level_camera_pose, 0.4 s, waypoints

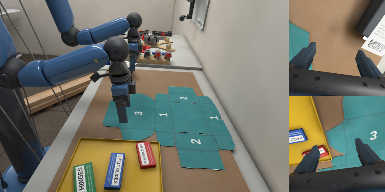R -49 393 520, 11 99 0, 2 0 100, 84. L -41 380 926, 0 100 0, 3 0 100, 94. Base. Camera 512, 3 53 85, 100 -5 0
R488598380511599500502500600084 L490595481500600500503500600094 B500500500

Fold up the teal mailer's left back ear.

R482611375534594499503500600016
